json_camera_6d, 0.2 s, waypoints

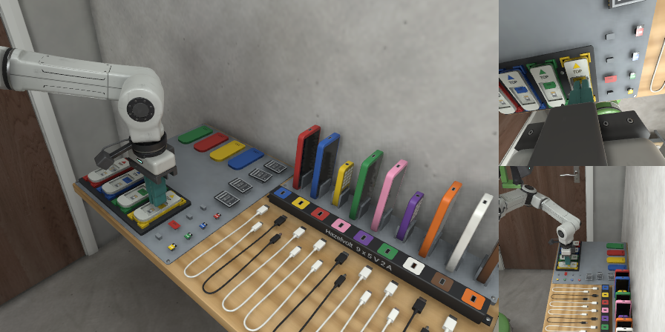R -195 67 768, -2 82 58, 74 40 -54, 3. Base. Camera 544, 2 -82 -58
{"arm": {"position": [-0.195, 0.067, 0.768], "rotation": [0.667, -0.418, 0.616, 0.745, 0.399, -0.535], "gripper": 0.003}, "base": [0.000, 0.000, 0.000]}

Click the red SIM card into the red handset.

{"arm": {"position": [-0.167, 0.088, 0.736], "rotation": [0.668, -0.418, 0.616, 0.744, 0.400, -0.535], "gripper": 0.030}, "base": [0.000, 0.000, 0.000]}
